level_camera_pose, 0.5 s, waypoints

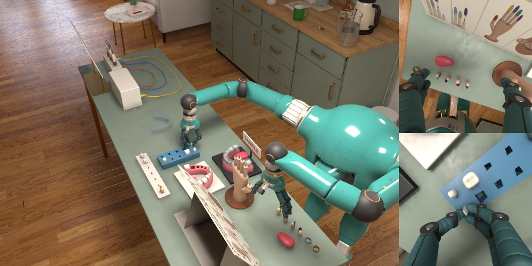R -88 1167 1364, 0 100 0, -99 0 15, 1, tips 0 -11 146, 12 10 147, -12 6 147. L 210 1049 887, 0 100 0, -70 0 71, 126, tips 0 75 145, 12 -74 147, -12 -74 147. Base. Camera 2039, -3 63 78, 100 4 0
R478792591500600500401500515001t500500500i500500500m500500500 L553762472500600500430500571126t500500500i500500500m500500500 B500500500

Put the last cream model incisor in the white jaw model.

R478788591500600500401500515000t500505498i500495499m500500499 L552762472
